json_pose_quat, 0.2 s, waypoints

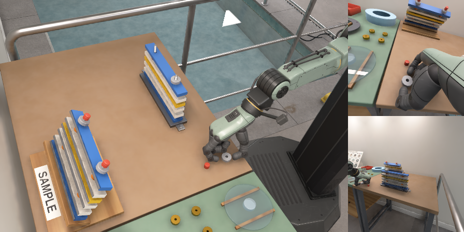R 519 200 -2, 1 34 -94, 100 -2 0, 24, tips 23 26 129, 23 86 130, 8 53 90, -14 48 80. Base. Camera 852 691 812, -20 -63 -75, -97 20 9
{"arm": {"position": [0.519, 0.200, -0.002], "rotation": [0.122, -0.704, -0.688, -0.126], "gripper": 0.024, "thumb": [0.023, 0.026, 0.129], "index": [0.023, 0.086, 0.130], "middle": [0.008, 0.053, 0.090], "ring": [-0.014, 0.048, 0.080]}, "base": [0.000, 0.000, 0.000]}

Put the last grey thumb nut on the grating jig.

{"arm": {"position": [0.518, 0.200, -0.005], "rotation": [0.122, -0.705, -0.688, -0.124], "gripper": 0.025, "thumb": [0.022, 0.026, 0.129], "index": [0.023, 0.086, 0.131]}}
